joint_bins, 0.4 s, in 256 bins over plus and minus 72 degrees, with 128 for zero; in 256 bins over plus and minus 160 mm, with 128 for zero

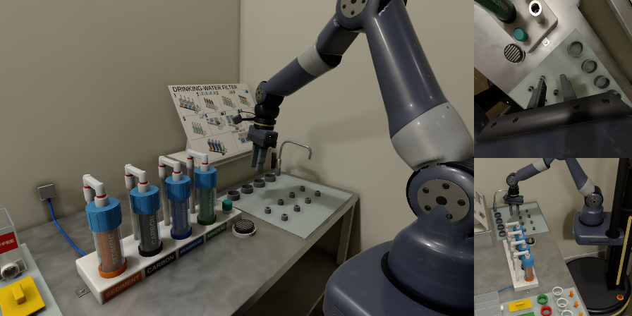R joints -1 38 79 10 61 -85, 552 48 144, 2 16 -99, 99 -15 0, 30. Torso joints 453. Base. Camera -82 498 418, 82 -49 -31, -51 -86 1

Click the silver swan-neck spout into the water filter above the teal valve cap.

146 133 110 125 135 162 70 128 128 128 128
